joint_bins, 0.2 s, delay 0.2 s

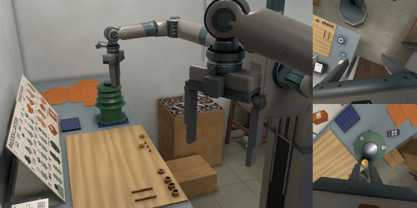R joints 105 77 -107 86 -87 88 52, 533 -636 230, 0 0 -100, -70 -72 0, 28. L joints 126 72 -99 106 -72 110 -111, 478 477 438, 0 0 -100, -54 84 0, 128. Torso joints 763. Base. Camera 748 1001 770, -24 -90 -38, -96 27 -2

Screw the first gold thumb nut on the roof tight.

130 128 125 127 130 126 106 56 128 128 128 128 128 128 128 255 129 128 128 128
